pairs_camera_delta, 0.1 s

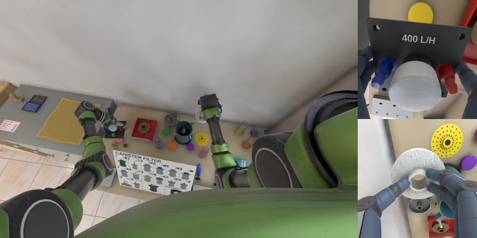R 150 -32 914, -1 48 88, -18 86 -47, 23, tips 0 -19 145, 12 20 146, -12 21 146. L -408 60 949, 0 45 89, 100 1 0, 113, tips 0 64 146, 12 -66 147, -12 -66 147. Base. Head -14 63. Camera 984, 0 -45 -89

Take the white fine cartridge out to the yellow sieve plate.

R: position x=+50 y=+35 z=+44 rotation rx=-0.6 ry=+1.6 rz=+3.1 grip=-15 thumb thumb_x=+0 thumb_y=+10 thumb_z=-4 index index_x=+0 index_y=-9 index_z=-3 middle middle_x=+0 middle_y=-9 middle_z=-3 | L: position x=+0 y=-1 z=-1 grip=-15 thumb thumb_x=+0 thumb_y=-45 thumb_z=+0 index index_x=+0 index_y=+36 index_z=+2 middle middle_x=+0 middle_y=+36 middle_z=+2 | base forward=+0 left=+0 turn_left=+0.0 | head pan=+0.1 tilt=+0.0
